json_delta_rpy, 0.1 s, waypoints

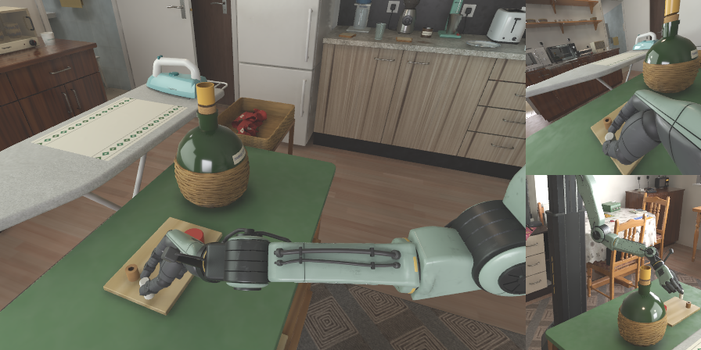R 727 131 72, 59 41 -70, 57 -83 0, 6, tips 20 36 149, 21 71 151, 8 52 81, -14 49 72. Camera 380 417 588, 30 -77 -56, -93 -36 1

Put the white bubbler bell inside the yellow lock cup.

{"arm": {"position": {"x": 4.7, "y": -27.1, "z": 52.7}, "grip": 0.00, "thumb": {"thumb_x": 1.0, "thumb_y": 12.4, "thumb_z": -3.0}, "index": {"index_x": 2.1, "index_y": -12.1, "index_z": -3.5}, "middle": {"middle_x": 0.0, "middle_y": 0.0, "middle_z": -4.0}, "ring": {"ring_x": 0.0, "ring_y": 1.0, "ring_z": -3.0}}}
